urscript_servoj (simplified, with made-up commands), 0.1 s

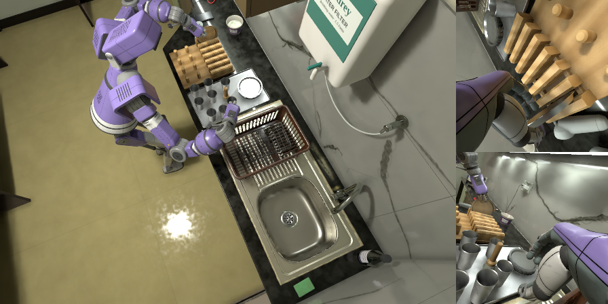R joints 42 41 26 101 92 -96 -34, 457 -332 1054, 17 40 -90, 64 65 41, 42, tips 15 18 125, 24 75 125, 7 75 125, -10 40 66. L joints 80 64 -56 121 51 -73 -37, 526 278 1005, 52 56 -65, -36 83 43, 27, tips 15 -25 124, 24 -68 125, 6 -68 125, -10 -40 66. Torso joints 448. Base. Camera 203 -968 2293, 12 33 -94, 92 -39 -2
right: servoj([0.7399, 0.7221, 0.4559, 1.7555, 1.5991, -1.6733, -0.6006])
right: rq_move(143)
right: set_thumb([0.015, 0.018, 0.125])
right: set_index([0.024, 0.075, 0.125])
right: set_middle([0.007, 0.075, 0.125])
right: set_ring([-0.010, 0.040, 0.066])
left: servoj([1.4027, 1.1206, -0.9709, 2.1177, 0.8837, -1.2729, -0.6444])
left: rq_move(182)
left: set_thumb([0.015, -0.025, 0.124])
left: set_index([0.024, -0.068, 0.125])
left: set_middle([0.006, -0.068, 0.125])
left: set_ring([-0.010, -0.040, 0.066])
set_torso([0.448])
set_base([0.000, 0.000, 0.0000])

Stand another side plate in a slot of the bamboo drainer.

right: set_ring([-0.010, 0.041, 0.065])
left: servoj([1.4411, 1.1357, -0.9409, 2.1550, 0.9439, -1.3258, -0.6401])
